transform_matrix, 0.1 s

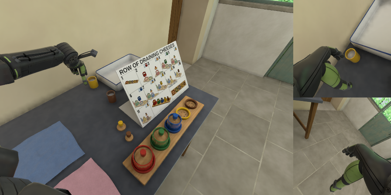R 156 -568 191, 0 0 -100, 100 0 0, 96, tips 15 -12 123, 21 106 124, 4 106 125, -13 107 122, -28 104 102. L 566 538 126, 0 -1 -100, -77 -64 1, 78, tips 15 0 124, 24 -93 125, 6 -93 125, -10 -40 66, -21 -39 60. Base. Head 18 45. Camera 97 26 575, 67 22 -71, 31 -95 0
right matrix: 0.000 1.000 0.000 0.156 1.000 0.000 0.001 -0.568 0.001 0.000 -1.000 0.191; gripper: 0.096; thumb: 0.015 -0.012 0.123; index: 0.021 0.106 0.124; middle: 0.004 0.106 0.125; ring: -0.013 0.107 0.122; little: -0.028 0.104 0.102
left matrix: 0.639 -0.770 -0.004 0.566 -0.770 -0.639 -0.007 0.538 0.003 0.008 -1.000 0.126; gripper: 0.078; thumb: 0.015 0.000 0.124; index: 0.024 -0.093 0.125; middle: 0.006 -0.093 0.125; ring: -0.010 -0.040 0.066; little: -0.021 -0.039 0.060
base: 0.000 0.000 0.000
head: 0.315 0.784

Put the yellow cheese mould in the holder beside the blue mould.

right matrix: 0.000 1.000 -0.001 0.156 1.000 0.000 0.003 -0.568 0.003 -0.001 -1.000 0.191
left matrix: 0.640 -0.769 0.002 0.608 -0.769 -0.640 -0.003 0.552 0.003 0.000 -1.000 0.113; gripper: 0.077; thumb: 0.015 -0.001 0.124; little: -0.021 -0.039 0.059
head: 0.314 0.784
